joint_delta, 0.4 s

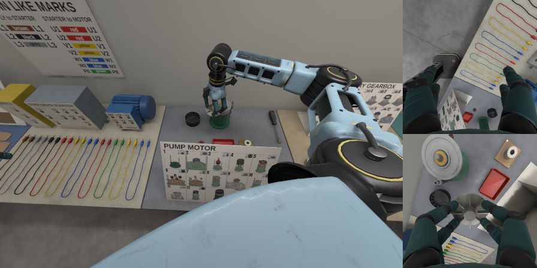R joints 73 58 -76 101 -98 91 40, 476 -261 230, 0 0 -100, -100 -4 0, 38, tips 19 -27 131, 19 28 131, -19 27 131, -19 -27 131. L joints 136 82 -123 113 -80 100 30, 395 389 353, 0 0 -100, 100 0 0, 112, tips 19 66 131, 19 -66 131, -19 -66 131, -19 66 131. Torso joints 848. Base. Head -26 57. Camera 109 -19 685, 49 -24 -84, -43 -90 1

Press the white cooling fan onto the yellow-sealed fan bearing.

R502501501514499504512485t501510498i499484496m499484496r499516496 L504516502505494507493500 B555424500 E501500
